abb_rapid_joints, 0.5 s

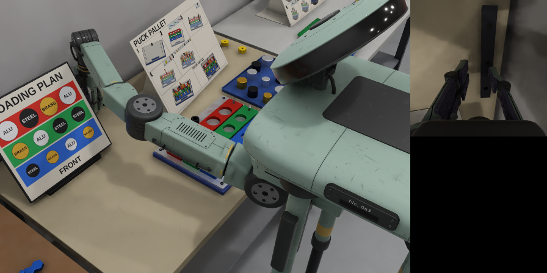R joints -16 99 87 40 89 93 65, 940 -51 49, 10 0 -100, 100 1 10, 35. Torso joints 617. Base. Camera -94 712 985, 44 -61 -66, -80 -60 1
MoveAbsJ [-15.9,98.5,87.3,39.8,88.8,93.3,65.2], vmax, fine, tool0;
g_MoveTo 35.0;
Set_torso [616.8];
Set_base [0.0,0.0,0.0];

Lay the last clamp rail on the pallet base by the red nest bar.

MoveAbsJ [-12.7,97.0,88.5,33.6,90.4,89.9,68.3], vmax, fine, tool0;
Set_base [-0.1,-0.2,0.0];
